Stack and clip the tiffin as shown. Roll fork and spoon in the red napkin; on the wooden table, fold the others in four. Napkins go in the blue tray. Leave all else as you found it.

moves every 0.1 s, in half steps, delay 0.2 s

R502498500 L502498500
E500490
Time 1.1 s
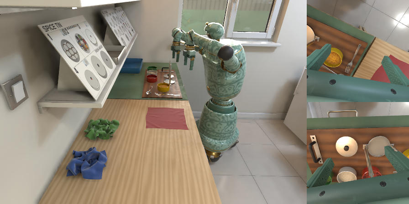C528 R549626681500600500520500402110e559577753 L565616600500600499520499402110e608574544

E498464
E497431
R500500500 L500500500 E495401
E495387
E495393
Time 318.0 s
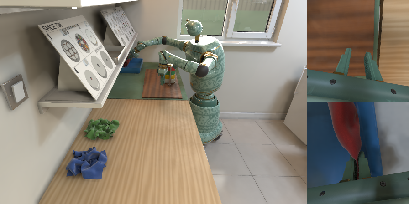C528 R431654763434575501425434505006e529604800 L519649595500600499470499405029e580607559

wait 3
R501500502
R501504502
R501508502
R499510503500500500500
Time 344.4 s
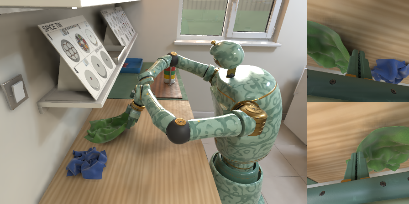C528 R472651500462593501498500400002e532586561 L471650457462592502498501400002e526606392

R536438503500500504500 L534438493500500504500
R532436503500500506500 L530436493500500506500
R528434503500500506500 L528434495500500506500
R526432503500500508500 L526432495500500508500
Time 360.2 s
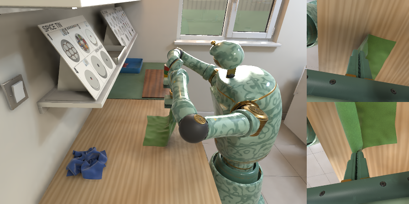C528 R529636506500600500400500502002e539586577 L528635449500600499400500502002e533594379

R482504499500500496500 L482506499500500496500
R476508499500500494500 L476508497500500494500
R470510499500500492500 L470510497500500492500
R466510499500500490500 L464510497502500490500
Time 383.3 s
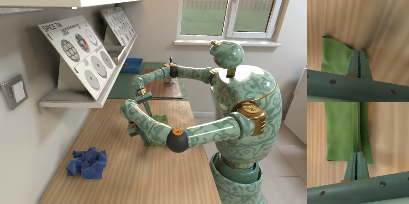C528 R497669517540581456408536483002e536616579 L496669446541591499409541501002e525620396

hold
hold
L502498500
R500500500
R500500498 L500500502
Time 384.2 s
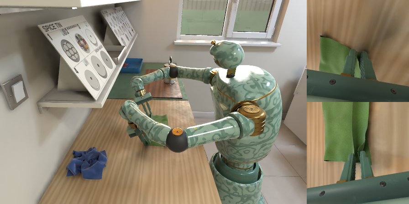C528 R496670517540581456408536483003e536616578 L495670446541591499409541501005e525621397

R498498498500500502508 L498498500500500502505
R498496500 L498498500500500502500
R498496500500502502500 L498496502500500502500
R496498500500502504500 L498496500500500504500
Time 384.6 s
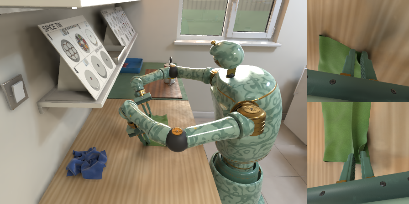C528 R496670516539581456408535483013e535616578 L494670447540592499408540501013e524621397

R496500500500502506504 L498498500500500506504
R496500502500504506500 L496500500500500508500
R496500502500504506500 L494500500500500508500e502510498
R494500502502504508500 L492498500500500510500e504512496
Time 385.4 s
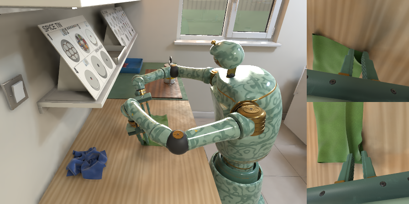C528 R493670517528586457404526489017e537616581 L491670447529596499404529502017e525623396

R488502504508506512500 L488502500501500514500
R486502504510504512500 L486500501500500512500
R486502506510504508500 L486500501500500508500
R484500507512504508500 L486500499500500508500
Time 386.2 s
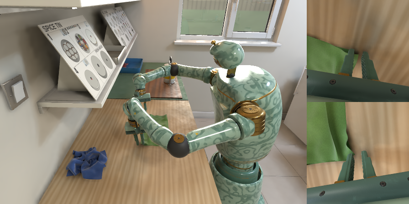C528 R486670519513595471401513498017e536612580 L485669446514599500401514502017e526625395

R490472502518502507504 L490472500500500510504
R496464498522502509500 L496466500500500510500
R504458496522502509504 L502460500500500510504
R508456494522502509500 L506456502500500510500
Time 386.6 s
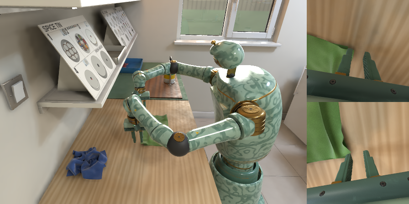C528 R484664519506599484400506501029e535606577 L483663447507600500400507502029e526623394

R508458494522500507500 L508460502500500508500
R506464496518500505500 L506466502500500506500
R506472496512500504500 L504476502500500504500
R504486498508500504500 L504486502
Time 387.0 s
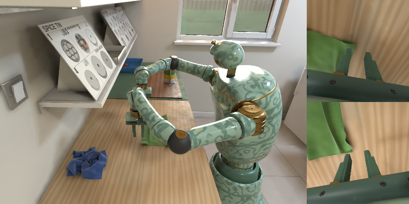C528 R485657519501600497400501502029e534598573 L484656447501600500400501502029e526618391

hold
R502498500500500500500
hold
hold
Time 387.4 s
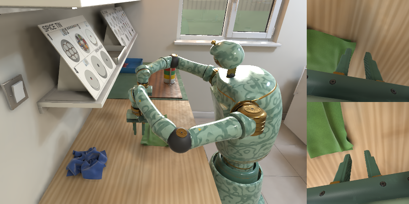C528 R485655518500600500400500502029e534596572 L484655447500600500400500502029e526616391

R502500498500504500500 L506500502500496502500
R502500494500510500503 L512500504500492502503
R502498490500516498500 L520498507500484502500
R503498486500524498500 L526496511502476502500
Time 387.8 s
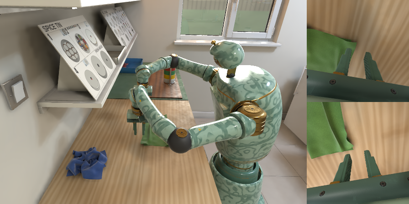C528 R485655517500600500400500507032e533596572 L486655448500600500400500497032e526616390

R505500484502530498500 L535498515502470502500
R505500482502534498500 L541500515502466502500e504496490
R505498480500536498500 L543498516502464504500
R505498480500536498503 L541498517502464504503
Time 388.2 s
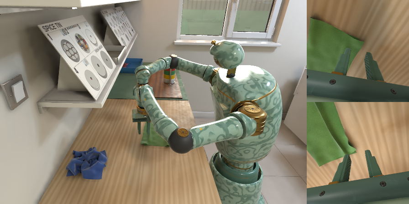C528 R486655514502600501404502529032e532597569 L493655451497600501403497475032e527615388

R505498480500536498500 L543498516500464502500
R503498480502536498500 L543500516500464502500
R503500480502536498500 L541498517502464502500
R505500478500536498500 L541498517502464502500
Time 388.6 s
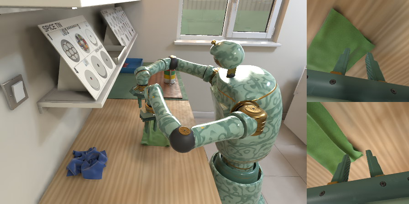C528 R487655510504600501416503554035e531598566 L502655455494600500414495450035e527611387

R507500478500536498500 L539500519502466502500
R507502478502534498500 L537502523502466502500
R507506476502534498500 L533506527504464502500
R507510474502536500500 L529508529504464502500
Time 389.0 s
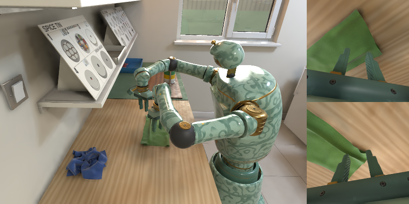C528 R488656505506600501432503574035e529599563 L509655459491600500430494429035e527607388

R509512472502536500500 L525510531504464502500e491496524
R511512470502536498500 L523510533504464502500e491498528
R509512470502536498500 L523512535504464502500
R509512470502536500500 L523510535504464502500
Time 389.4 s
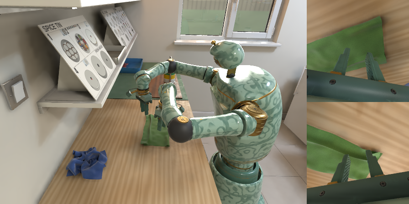C528 R490658500507600500452503587035e527602559 L514658465490599500448495414035e525605393

R511514470502536500500 L523512535504464502500
R511514468502536498500 L521512533504464502500
R509514470502536498500 L523512533506466502500
R509514470502534498500 L523512533506466502500
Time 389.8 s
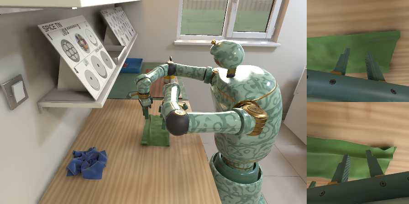C528 R491661493508600500477501597035e526605554 L518660472488599500473496404035e523602401

R509516474502528500500 L519514531504472502500
R509518476502522500500 L513516526502478502500
R505520480502516500500 L509520522502484500500
R505524482500508500500 L505524518502492500500
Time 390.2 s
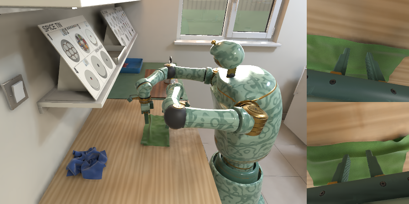C528 R493665487509600500498500600035e525608550 L521664479486599500494499400035e522601408

R504524488 L502524514
R504520490 L500520510e496522510
R502514494500500500500 L500514508e498518506
R502510496 L500508504e500512504
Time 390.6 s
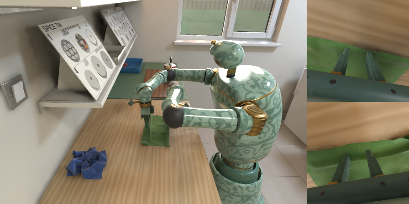C528 R494669484509600500502500600035e525611547 L522669482486599500498500400035e522604411

L502502502
hold
hold
hold
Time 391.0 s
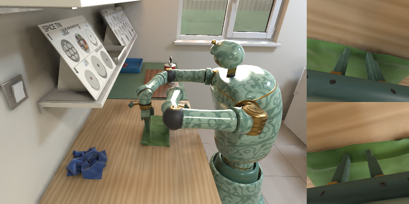C528 R494671484509600500502500600035e525612547 L522670483486599500498500400035e522606412

R502500500
R502504500 L498504500
R500508500 L494508500
R500508500 L496508500
R502506500 L498506500
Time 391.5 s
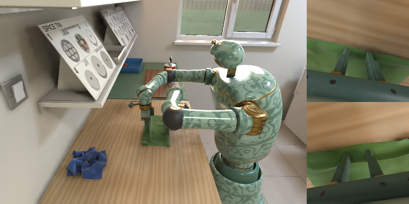C528 R494672484509600500502500600035e525613547 L521671483486599500498500400035e522607412

R502506500 L500504500
R502506500 L502504500
L502504500
R502504500 L500506500
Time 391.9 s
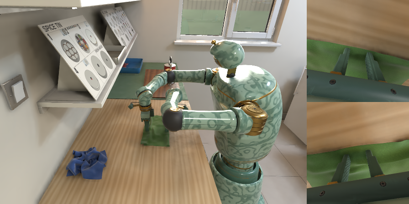C528 R494673484509600500502500600035e525613546 L521672483486599500498500400035e522608412

hold
R502506500
hold
R502504500 L500504500
hold
R502504500500500500497 L500504500500498500497
hold
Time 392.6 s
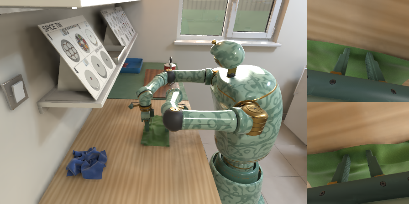C528 R494673484509600500502500600035e525614547 L521672483486599500498499400035e522608412

hold
hold
R502504500500500498496 L500504500502500500496
hold
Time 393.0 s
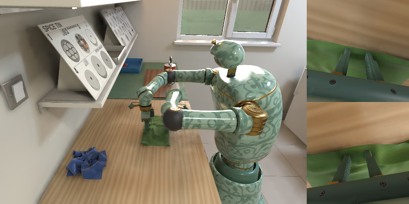C528 R494673484508600500502500600028e525614547 L521672483486599500498499400028e522608412

R500504500500500500496 L502504500500500500496
hold
R500504500500500500497 L500504500500500500497
hold
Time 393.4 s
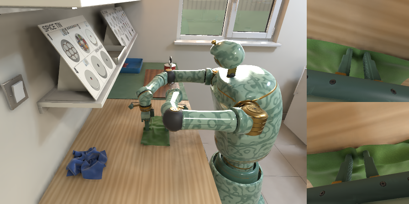C528 R494673484508600500502500600021e525614547 L521672483486599500498500400021e522608412

R502506500500500500497 L500504500500500500497
hold
R502504500500500498497 L500506500500500500497
hold
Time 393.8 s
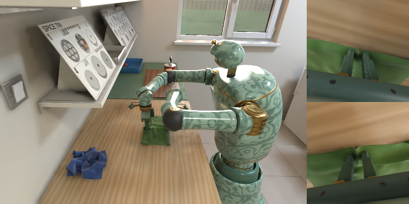C528 R494673484508600500502500600016e525614547 L521672483486599500498499400016e522608412

R500504500500498500497
L500504500
hold
hold
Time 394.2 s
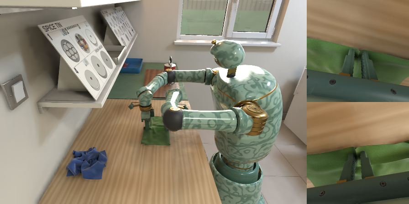C528 R494673484508600500502500600013e525613546 L521672483486599500498499400016e522608412

R502506500
hold
R500504500500500498503
L500506500
hold
R502506502500500500497 L500504500
hold
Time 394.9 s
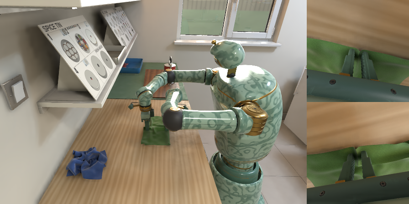C528 R494673484509600500502499600016e525613546 L521672483486599500498500400016e522608412

hold
R500504500
L500506500
hold
R502506500500500500503
L500504500
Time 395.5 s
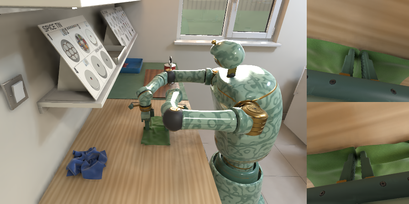C528 R494673484509600500502499600013e525613546 L521672483486599500498499400016e522608412

hold
R500504502500500498497
hold
hold
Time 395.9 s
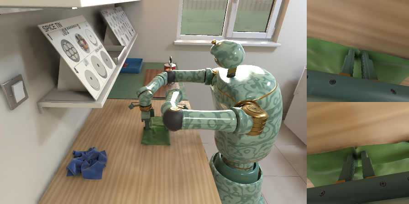C528 R494673484508600500502500600013e525613546 L521672483486599500498499400016e522608412

R502506500 L500506500
hold
R500506500500500500500
R500504500500500500503 L500504500
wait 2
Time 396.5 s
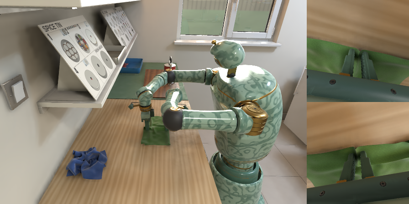C528 R494673484508600500502500600016e525613546 L521672483486599500498499400016e522608412

R502506502500500500497
hold
L500506500
R500504500
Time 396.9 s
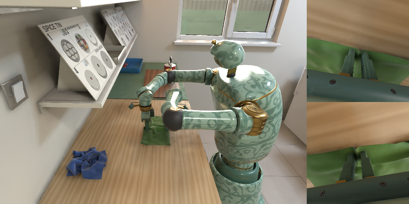C528 R494673484508600500502500600013e525613547 L521672483486599500498500400016e522608412

hold
R500506500 L500504500
hold
R502506500500500498503
hold
R500504500 L500506500
R500504500500500500497
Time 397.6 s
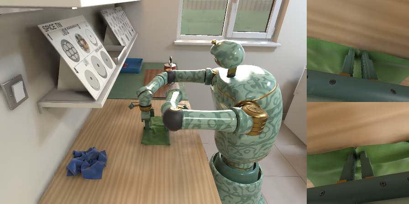C528 R494673484509600500502500600016e525613546 L521672483486599500498499400016e522608412

hold
R500506502 L500504500
hold
hold
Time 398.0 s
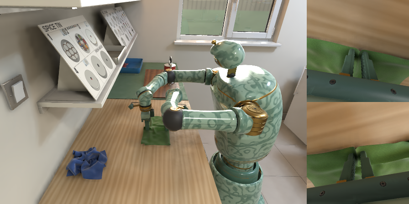C528 R494673484509600500502500600013e525613546 L521672483486599500498500400016e522608412

hold
R500504500500500500503 L500506500
hold
R502506500
R502506502500500500497 L500504500
hold
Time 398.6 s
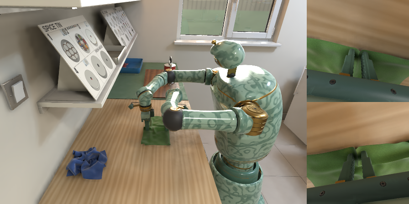C528 R494673484508600500502500600016e525613546 L521672483486599500498499400016e522608412

R500504500500500498497 L500504500500500500495
hold
R502506500500498500497 L500506500
hold
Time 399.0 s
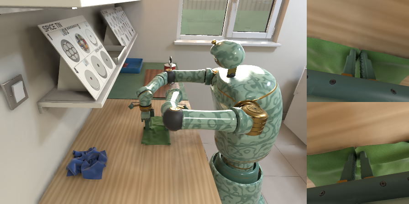C528 R494673484509600500502500600011e525613546 L521672483486599500498499400011e522607412

L500504500500500500497
R500504500
R500504500500500498495 L500506498500500500495
R502506500
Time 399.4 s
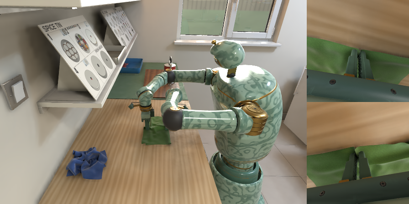C528 R494673484508600500502500600002e525613547 L521672483486599500498499400002e522607412

L500504500
hold
hold
R502504500
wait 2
R502502500
R500498500 L500500498
R500492500 L502494498
R502486500 L502486500
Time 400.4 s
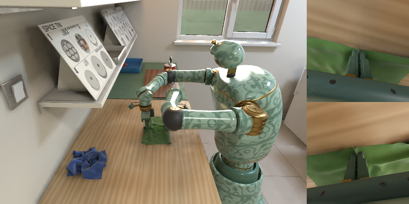C528 R494673484509600500502500600002e525613546 L521672483487599500498499400002e522607412

R502480500 L502478500502500502500
R502476500 L502476500
R500478500 L502480500
R502482500 L502482500
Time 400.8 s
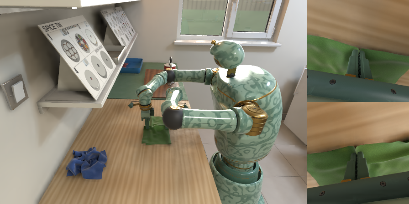C528 R494670484509600500502500600002e525611547 L521669483486599500498500400002e522605411

R502488500 L502486500
R500490500 L500490500
hold
hold
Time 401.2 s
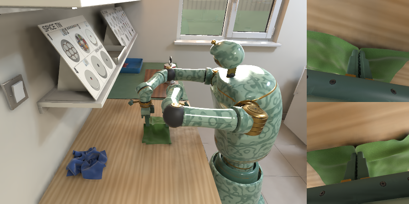C528 R494667484509600500502500600002e525609547 L521666482486599501498500400002e522602411

R502500500
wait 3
R502500500500502500510
R502500500500502500508
hold
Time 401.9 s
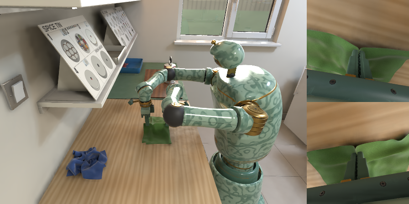C528 R494667484509600500502500600002e525609547 L521665483486599501498500400002e522602411

hold
hold
hold
R502500500500500500517
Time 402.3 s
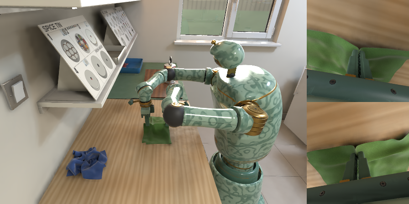C528 R494667484509600500503500600010e525609547 L521665483486599500498500400002e522602411

R502502500
R504504502500500500525
R504506502
R504508500500500500506
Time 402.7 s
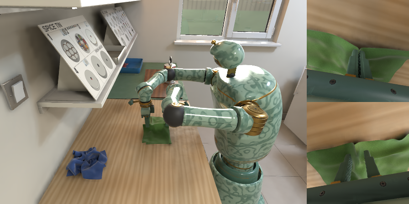C528 R494667484509600500503500600037e525610547 L521665483486599501498500400002e522602411

R504510500
R504512500
R504512502
R504512502
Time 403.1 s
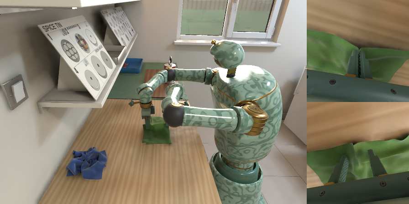C528 R495670484509600500503500600043e525611547 L521665483486599501498500400002e522602411

R504510502
R504506500
R502502500
hold
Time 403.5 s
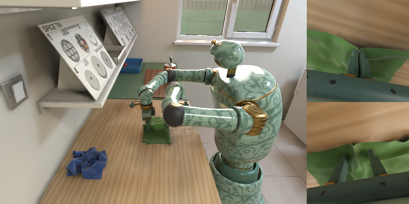C528 R496672484509600500503500600043e525612548 L521665483486599500498500400002e522602411

hold
R500502500500500500497
R500504500
R502504500500500500497
R502502500
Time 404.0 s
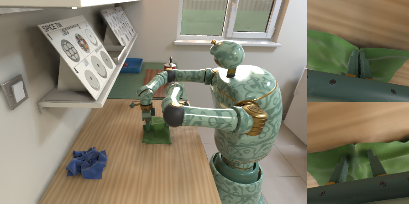C528 R495672484509600500503500600040e525613548 L521665483486599500498500400002e522602411

hold
R500500500500500500495
hold
hold
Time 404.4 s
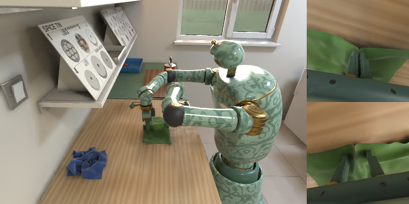C528 R496673484509600500503500600032e525613548 L521665483486599500498500400002e522602411

R502500500
R502500500500500500494
R500500500
hold
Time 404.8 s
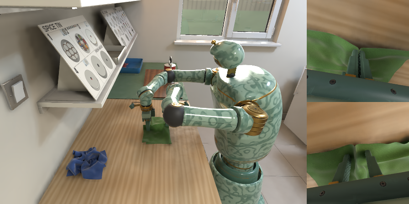C528 R496673484509600500503500600026e525613548 L521665483486599500498500400002e522602411

hold
R502498500500500500494
hold
R500500500
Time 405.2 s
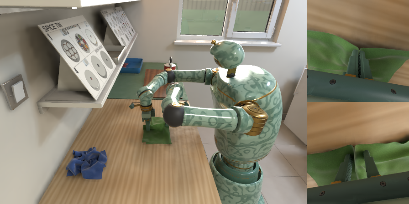C528 R495673484509600500503500600020e525613548 L521665483486599500498500400002e522602411

R500500500
hold
R502498500500500502494
hold
R500498500
hold
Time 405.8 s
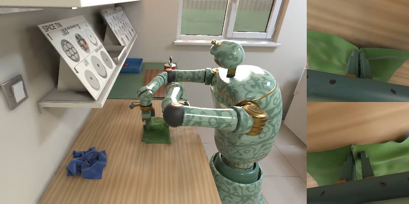C528 R495673484509600500503500600014e525613548 L521665483486599501498500400002e522602411

hold
R502500500500500500495
hold
R500500500500500500497
